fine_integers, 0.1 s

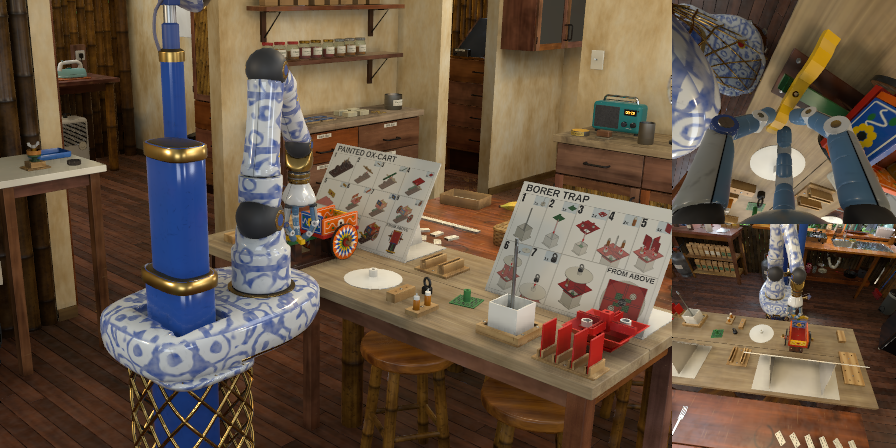R 320 159 99, 1 2 -100, 100 1 1, 16, tips 0 -19 146, 13 7 146, -12 7 145. Base. Camera -1076 -1417 751, 67 69 -28, 72 -70 1
32036,15948,9948,-22038,-22271,-387,1602,0,-1883,14650,1324,733,14584,-1197,739,14549,0,0,0

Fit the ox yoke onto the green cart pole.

32076,15996,9478,-22061,-22271,-373,76,0,-1414,14475,1373,434,14546,-1187,354,14456,-4,-17,0
